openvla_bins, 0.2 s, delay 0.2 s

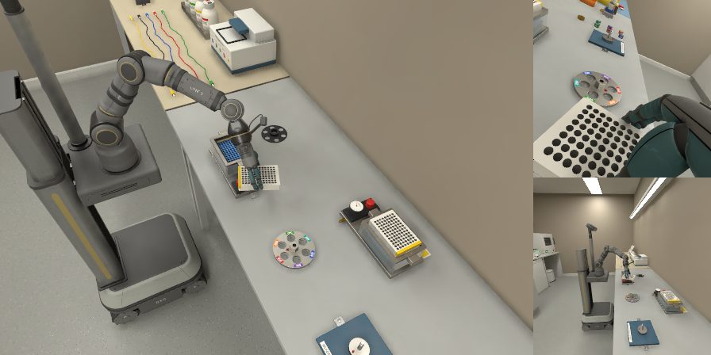R -25 -7 1152, 30 63 72, 6 74 -67, 81, tips 12 -8 104, 18 87 105, 3 86 105. Base. Camera 1820, 1 -66 -75

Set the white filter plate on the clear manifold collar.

111 104 148 127 165 168 213 128 128 128 128 128 128 128 128 128 128 128 128
